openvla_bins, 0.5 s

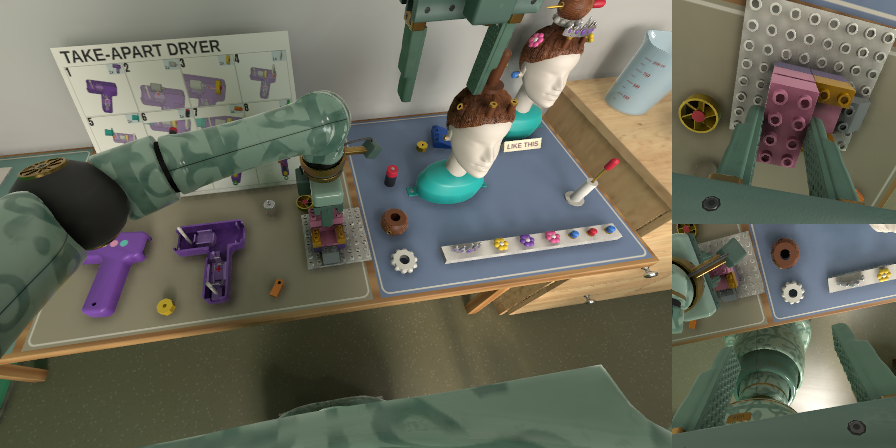R 115 -153 327, 0 54 84, 99 -14 8, 71. L -20 -22 577, 0 54 84, 16 83 -54, 31. Base. Head -9 57. Camera 545, 0 -54 -84

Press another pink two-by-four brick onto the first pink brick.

128 128 128 128 128 128 163 128 136 140 128 127 128 3 128 128 128 128 128
